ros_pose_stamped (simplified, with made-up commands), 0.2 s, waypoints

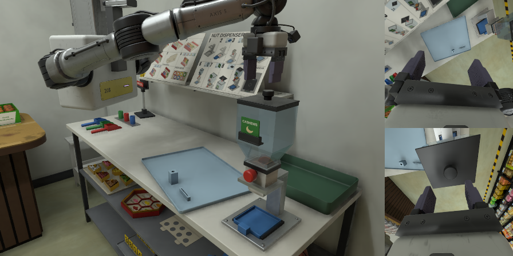R 702 -204 460, 0 0 -100, 89 -46 0, 64. L 463 91 621, 24 9 -97, 34 -94 0, 93. Base. Camera 799 -892 545, -37 88 -31, 92 38 -1
right_pose: {position: {x: 0.7024, y: -0.2041, z: 0.4603}, orientation: {x: -0.853, y: -0.522, z: -0.003, w: 0.001}}
right_gripper: {position: 0.0636}
left_pose: {position: {x: 0.4633, y: 0.0908, z: 0.6212}, orientation: {x: -0.977, y: -0.172, z: -0.126, w: 0.022}}
left_gripper: {position: 0.0934}
base: {forward: 0.0000, left: 0.0000, turn_left: 0.000}

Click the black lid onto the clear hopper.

right_pose: {position: {x: 0.6681, y: -0.2346, z: 0.4777}, orientation: {x: -0.853, y: -0.522, z: -0.002, w: 0.001}}
right_gripper: {position: 0.0940}
left_pose: {position: {x: 0.4631, y: 0.0903, z: 0.6210}, orientation: {x: -0.977, y: -0.172, z: -0.126, w: 0.022}}
base: {forward: 0.0000, left: 0.0001, turn_left: 0.000}
